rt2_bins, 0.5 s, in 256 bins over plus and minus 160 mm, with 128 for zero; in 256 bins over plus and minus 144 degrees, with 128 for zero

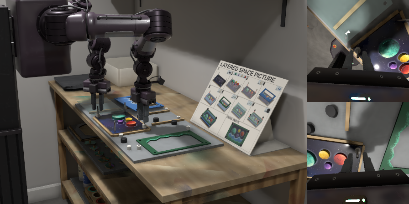R 422 -64 65, 0 0 -100, 23 -97 0, 26. L 300 154 67, 0 0 -100, 72 -70 0, 23. Base. Camera -229 -1536 609, 41 87 -28, 90 -43 0

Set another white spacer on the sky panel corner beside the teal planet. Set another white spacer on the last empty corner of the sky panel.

0 70 110 150 128 128 169 195 154 126 149 128 128 133 202 128 128 128
